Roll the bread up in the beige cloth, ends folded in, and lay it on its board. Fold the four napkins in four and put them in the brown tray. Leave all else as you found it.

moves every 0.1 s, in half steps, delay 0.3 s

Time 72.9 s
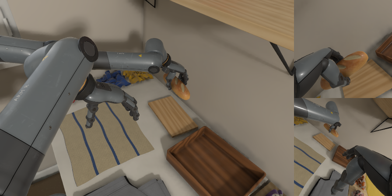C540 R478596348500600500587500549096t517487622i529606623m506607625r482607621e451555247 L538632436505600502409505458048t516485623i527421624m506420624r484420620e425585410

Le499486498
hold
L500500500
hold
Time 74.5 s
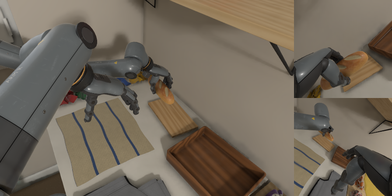C540 R478591348500600500587500549096t517487622i529606623m506607625r482607621e451547247 L518634429506600503410506456048t517485624i526421625m506420624r484420621e407605421

L446518478501498502500
L446520478
L447520480
L445520481
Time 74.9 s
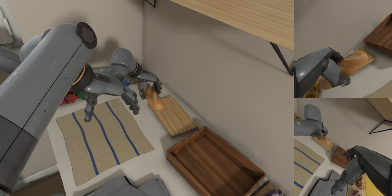C540 R478591348500600500587500549096t517487622i529606623m506607625r482607621e451547247 L506639424506600502411506455048t517485624i526421625m506420624r484420621e396614422

L445520481
L444520480498498501500
L446520478
L447520480
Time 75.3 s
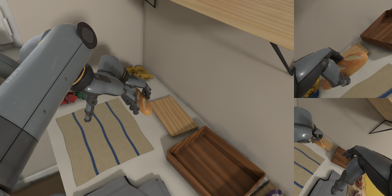C540 R478591348500600500587500549096t517487622i529606623m506607625r482607621e451547247 L494643420505600503411506455048t517485624i526421625m506420624r484420621e386622421

L447522480501500502500
L445522481e452516499
L447522483500498500500e450514500
L447522483t501491499i501505499m500503500r499501500
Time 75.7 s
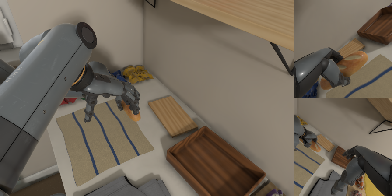C540 R478591348500600500587500549096t517487622i529606623m506607625r482607621e451547247 L483648416505600502412506454048t517485624i526421625m506420624r484420621e375627419

L445522481
L447522480
L448522482i501505500r499501500
L448524482501498502500i501505500r499501500
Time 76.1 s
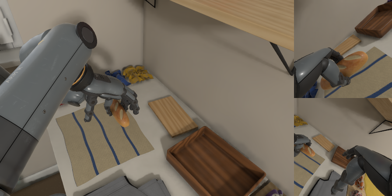C540 R478591348500600500587500549096t517487622i529606623m506607625r482607621e451548247 L471653412505600502412506453048t517485624i526421625m506420624r484420621e363630419

L448526482i501505500r499501500
L452526484i501505500r499501500
L456530486498500501500i501505500r499501500
L462534486i501505500r499501500
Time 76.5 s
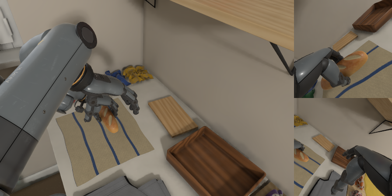C540 R478591348500600500587500549096t517487622i529606623m506607625r482607621e451548247 L459658408505600503412506452048t517485624i527421625m506420625r484420621e352632417

L466540488i501505500r499501500e462494499
L470544490500498500500i501506500r499501500e467494500
L474546492i501506499r499501500
L481538492i501505499r499501500
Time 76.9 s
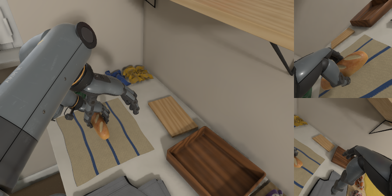C540 R478591348500600500587500549096t517487622i529606623m506607625r482607621e451548247 L450665404505600502412505452048t517485624i527420625m506420625r484420621e341632415

L492520496i501505499r499501500
Li501505500r499501500
L500498500i501505500r499501500
Li501505500r499501500
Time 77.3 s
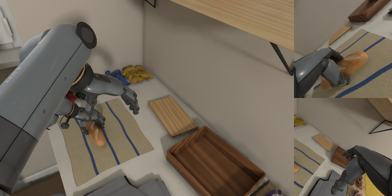C540 R478591348500600500587500549096t517487622i529606623m506607625r482607621e451548247 L445673403505600503413505451048t517485624i527421625m506420625r484420621e335631414

L500500500i501505500r499501500
L500506500i501505500r499501500
L500510500i501505499r499501500
L500510500498500501500i501505499r499501500
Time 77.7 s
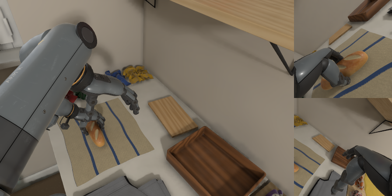C540 R478591348500600500587500549096t517487622i529606623m506607625r482607621e451548247 L445674403505600503413505451048t517485624i527421625m506420625r484420621e334631414

L500510500i501505499r499501500
L501510502i501505500r499501500
L501510502i501505500r499501500
L500510500i501505500r499501500
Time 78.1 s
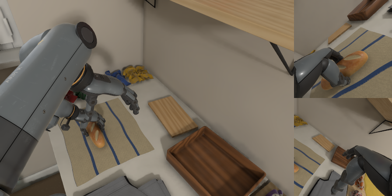C540 R478591348500600500587500549096t517487622i529606623m506607625r482607621e451548247 L445676403504600502413505451048t517485624i527421625m506420625r484420621e335631414

L500510500498500501500i501505500r499501500
L498510501i501505500r499501500
L500500500500500500500i501505500r499501500
Li501506499r499501500
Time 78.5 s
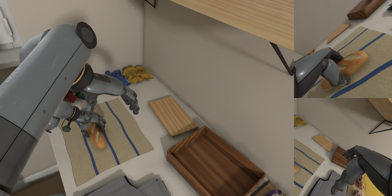C540 R478591348500600500587500549096t517487622i529606623m506607625r482607621e451548247 L445678403504600502413504451048t517485624i527421625m506420625r484420621e335631414

Lt500490499i499507499m500504499
hold
hold
hold
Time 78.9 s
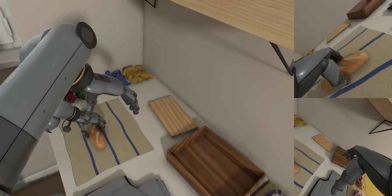C540 R478591348500600500587500549096t517487622i529606623m506607625r482607621e451548247 L445679403504600501413504451047t517484624i526421625m506420625r484420621e335631413

L500496500t501491499
Lt500496500i500502500m500501500
L498496501t500501500i500499500m500499500r500499500
Lt500501500
Lt500501500i500498500m500498500r500498500
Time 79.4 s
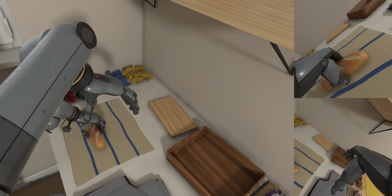C540 R478591348500600500587500549096t517487622i529606623m506607625r482607621e451548247 L445678403504600501413504451047t516484624i526421625m506421624r484420621e335631413

Lt500502500i500498500m500498500r500497500
Lt500503500i500496500m500496500r500496500
Lt501510500i501491500m500491500r499491500
Lt501517499i501487500m500486500r499487500
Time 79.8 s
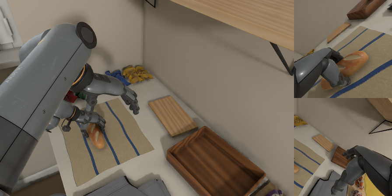C540 R478591348500600500587500549096t517487622i529606623m506607625r482607621e451548247 L445678403504600501413504451051t516487624i527420625m506419624r484419621e335631413

Lt500512500i501490500m500490500r499490500
Lt500506500r500496500
hold
Lt500499500
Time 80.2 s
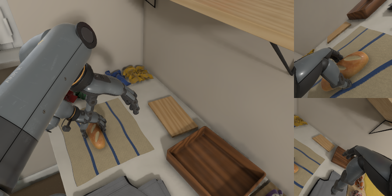C540 R478591348500600500587500549096t517487622i529606623m506607625r482607621e451547247 L445678403504600501413504451070t517497624i528410625m506409625r483409621e335631413

hold
L500492500
L500482500
L500470500
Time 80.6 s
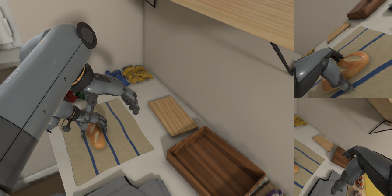C540 R478591348500600500587500549096t517487622i529606623m506607625r482607621e451548247 L445678403504600501413504451081t517502624i528405625m506405625r483405621e335631413

L500460500
L500450503
L496444508
L492444519
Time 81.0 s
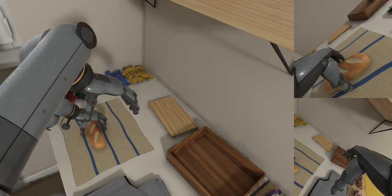C540 R478591348500600500587500549096t517487622i529606623m506607625r482607621e451548247 L445674403504600501413504451081t517502624i528405625m506405625r483405621e335631414

L489448526
L492468519
L496488505501502502500
L500498500
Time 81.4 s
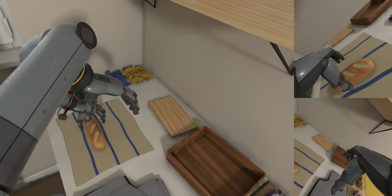C540 R478591348500600500587500549096t517487622i529606623m506607625r482607621e451548247 L444663405504600501413504451081t517502624i528405625m506405625r483405621e335631415

L502500499500500500500
R497502502500498500500t500502501i500498501m500497500r500497500 L500500503
R479518516500492500500t500505502i500497501m500498500 L502500516500502500500
R461536528500484500500t500501501i500498501m500498500r500498500 L503498530500506500500
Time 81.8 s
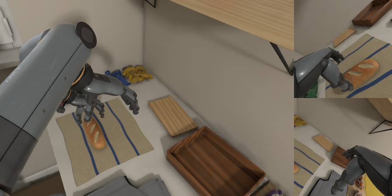C540 R478591348500600500587500549096t517487622i529606623m506607625r482607621e451548247 L443658407503600502412504452081t517502624i528405625m506405625r483405621e335630416

R454544535500482500500i500497501r500497500 L502498536498508501500e496488531
R454544535500480500500t500508502i499492501m500495500r500495500 L502498539498510501500
R454544535500480500500t500505501i500499500m500498500r500498500 L504498538500508500500
R453544534500480500500t500506501i500498499m500495500r500495500 L504498535501508502500
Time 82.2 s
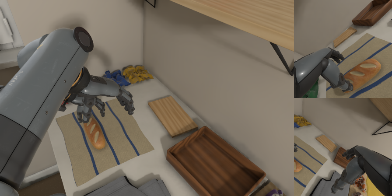C540 R472597352500600500583500556096t517490623i529604624m506605625r482604621e454551249 L444658412503600501411504454081t517502624i528405625m506405625r483405621e334629420

R451544532500480500500i500502498m500495500 L502498536501508502500
R453544534500482500500t500503499i500502498m500495500r500495500 L502498536500508500500
R454544535500482500500t500503500i500503498m500495500r500496500 L502498536500508500500
R454544535500480500500t500504500i500501498m500495500r500495500 L502498536498508501500
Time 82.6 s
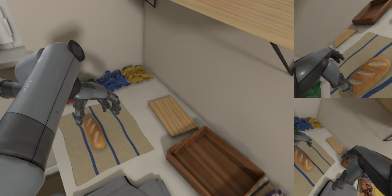C540 R463605359500600500575500566086t517496624i528596626m506601625r483600621e458555254 L444658419502600501409503460081t517502624i528405625m506405625r483405621e334627424

R453544534501480502500t500504500i500497498m500495500r500495500 L504496538498508501500
R453544534501480502500t500504500i501508498m500495500r500495500 L502496536500508500500
R454542535500480500500t499504500m500495500r500496500 L502496536500508500500
R455542537502480499500i500500499m500499500 L502498536500508500500
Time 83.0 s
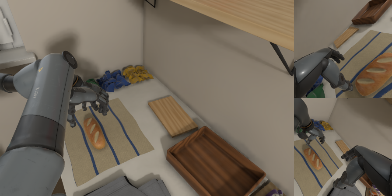C540 R453615366500600499565500576078t517500624i528595627m506595624r483594621e462562261 L445658427502600501406502466081t517502624i528405625m506405625r483405621e333624429

R455540540502482499500t500511500i499487501m500498500r500499500 L504498538501508502500
R456538544500482500500t500503500i500497500m500495500r500496500 L501500544501508502500
R509488496500504500500t500503500i500498499r500496500 L496502505499500498500
Ri499494499m500496500
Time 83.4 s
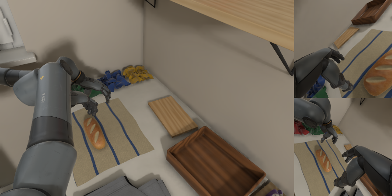C540 R443624374500600500552500585074t517504624i528600625m506589625r484588621e466570270 L446657433502600500404501472081t517502624i528405625m506405625r483405621e333622433

R508486491499506498500i499491499
Rt500506500i500499500m500497500r500499500
Rt501518498i500496501m500494499 L496502505
Rt502528495i499489500m500492499 Le500504493 B500500500
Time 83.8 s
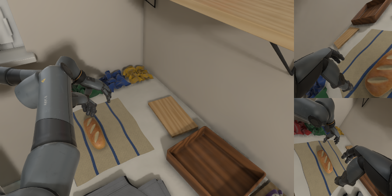C540 R443625374500600501551499586062t517509624i528591625m506585625r484585621e466570271 L446657434502600500404502472081t517502624i528405625m506405625r483405621e333621434

Rt502524495i499485499m500493499 L496500505e501510484
Ri499485498 Le503514480
Rt500504499i499490498m500499500 Le503514480
hold
